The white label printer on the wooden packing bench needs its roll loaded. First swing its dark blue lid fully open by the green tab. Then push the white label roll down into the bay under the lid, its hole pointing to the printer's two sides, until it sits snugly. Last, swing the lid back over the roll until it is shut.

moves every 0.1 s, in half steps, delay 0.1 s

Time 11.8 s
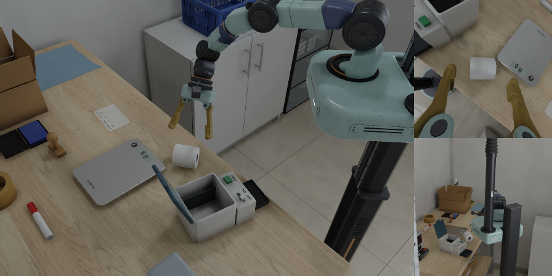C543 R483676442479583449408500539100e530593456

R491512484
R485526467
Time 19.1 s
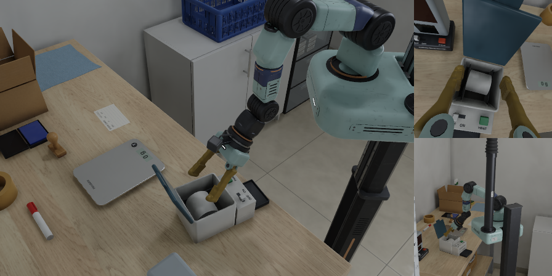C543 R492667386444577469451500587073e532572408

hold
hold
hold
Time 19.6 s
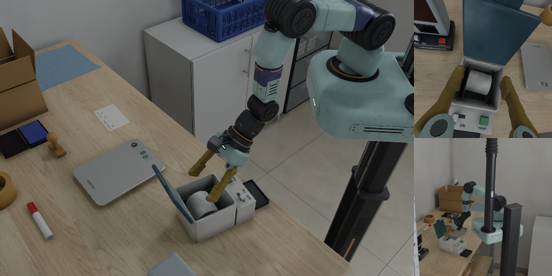C543 R492665386443576468451500587073e533570408

R475426486496500507500
R459416478496500509500
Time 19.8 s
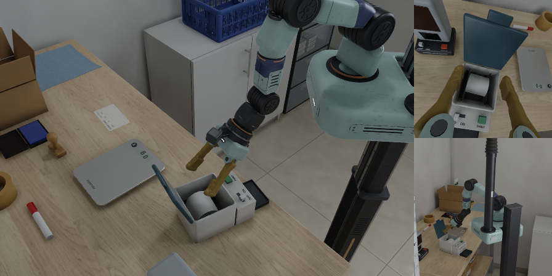C543 R490657385442574467451500587063e535564410

R442420468496500509500
R432434463494500510500
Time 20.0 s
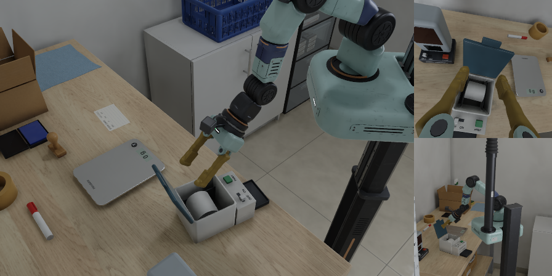C543 R484648381439572466451500587056e538559411

R432460464494502508500
R442488468495502505500
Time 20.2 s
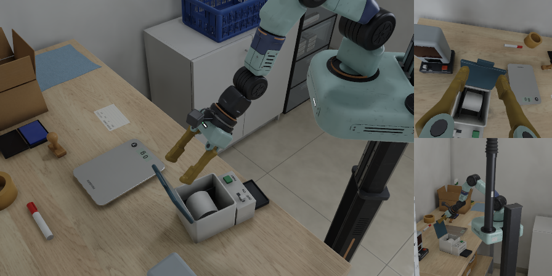C543 R476643377437570465452500588056e538559410

R459510478499500504500
R476520488
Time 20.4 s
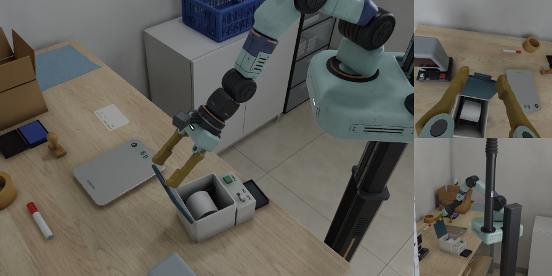C543 R471644374436569465452500588056e536563409

R488516495
R498510499
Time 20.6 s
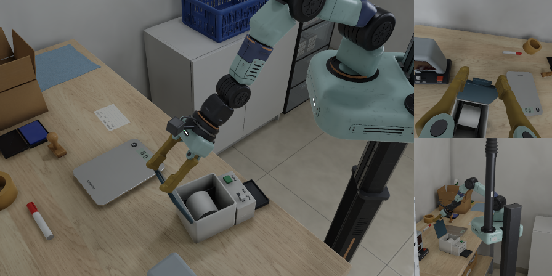C543 R470646374436568465452500588056e535565409

R500506500
hold
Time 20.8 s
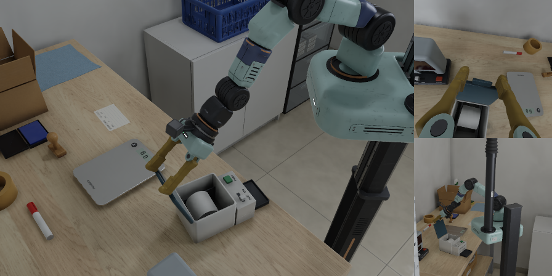C543 R470647374436568465452500588056e535566409

hold
R501500502500500500476
hold
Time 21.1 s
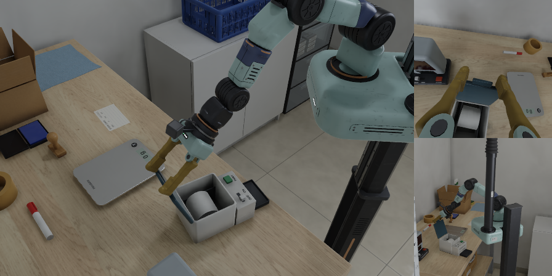C543 R470647374436568465452500588056e535566409

hold
R500500500
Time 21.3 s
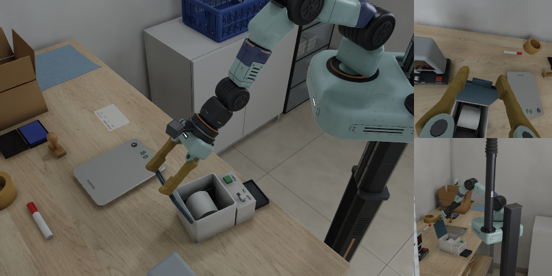C543 R470647374436568465452500588051e535566409

hold
hold
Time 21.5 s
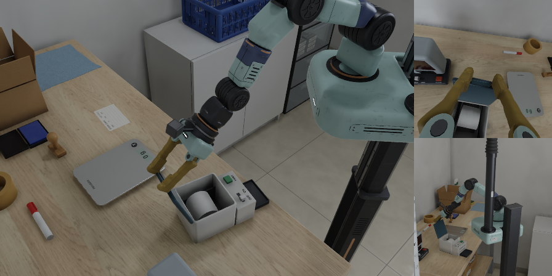C543 R470647374436568465452500588039e535566409

R502500499
R509496504500500500492
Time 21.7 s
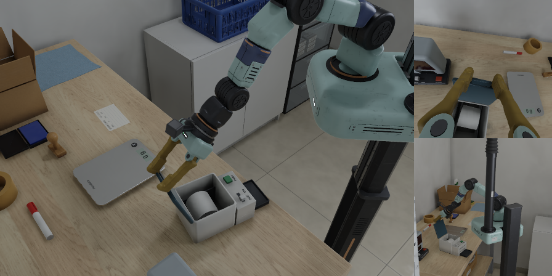C543 R470647374436568465452500588039e535566409

R521492509
R536490517
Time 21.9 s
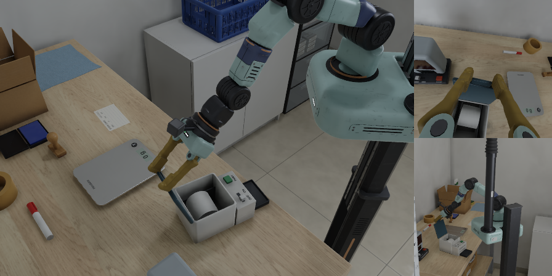C543 R472646375436568465452500588039e536564409

R548490524
R558496530
